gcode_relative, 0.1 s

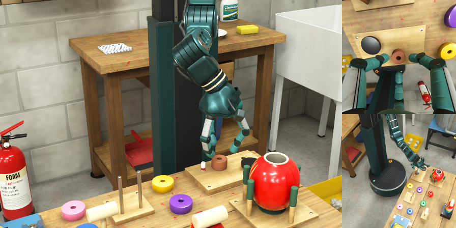R 492 -147 76, 0 0 -100, -49 -87 0, 50, tips 0 -33 153, 29 16 152, -29 17 152. Base. Camera 1359 -576 604, -86 30 -42, 34 94 -2

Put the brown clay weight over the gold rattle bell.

G91 G1 X0.4 Y0.2 Z-6.5 A0.0 B0.0 C0.0 S49.7
